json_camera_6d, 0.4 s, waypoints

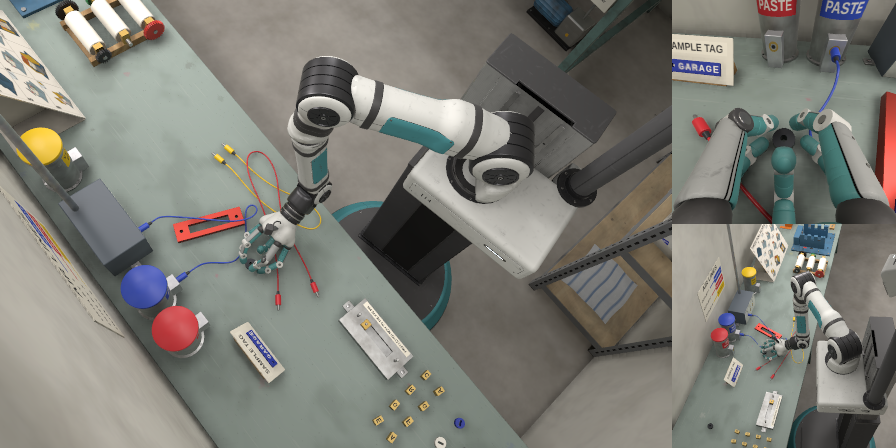R -215 97 1329, -64 75 15, -30 -42 86, 34, tips 0 -24 147, 23 -8 146, 18 23 148, 12 -17 93, -28 -8 147. Base. Camera 1323, 16 -33 -93
{"arm": {"position": [-0.215, 0.097, 1.329], "rotation": [-0.709, -0.506, -0.492, -0.295, -0.421, 0.858], "gripper": 0.034, "thumb": [0.000, -0.024, 0.147], "index": [0.023, -0.008, 0.146], "middle": [0.018, 0.023, 0.148], "ring": [0.012, -0.017, 0.093], "little": [-0.028, -0.008, 0.147]}, "base": [0.000, 0.000, 0.000]}

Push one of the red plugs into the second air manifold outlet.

{"arm": {"position": [-0.209, 0.089, 1.305], "rotation": [-0.715, -0.492, -0.497, -0.306, -0.419, 0.855], "gripper": 0.034, "thumb": [0.000, -0.024, 0.147], "index": [0.023, -0.008, 0.146], "middle": [0.018, 0.024, 0.147], "ring": [0.012, -0.017, 0.093], "little": [-0.027, -0.008, 0.148]}, "base": [0.000, 0.000, 0.000]}
